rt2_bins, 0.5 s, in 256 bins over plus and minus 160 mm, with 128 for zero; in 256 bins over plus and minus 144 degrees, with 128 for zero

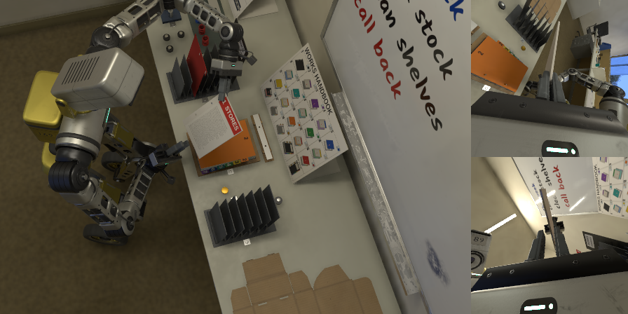R 326 31 147, 62 30 72, 56 47 -68, 19. L 441 149 324, 2 -83 -55, -57 -47 68, 4. Base. Camera 501 -643 1916, 1 35 -94, 99 15 6

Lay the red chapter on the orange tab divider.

0 148 138 151 128 128 128 223 128 128 128 128 128 128 255 128 128 128
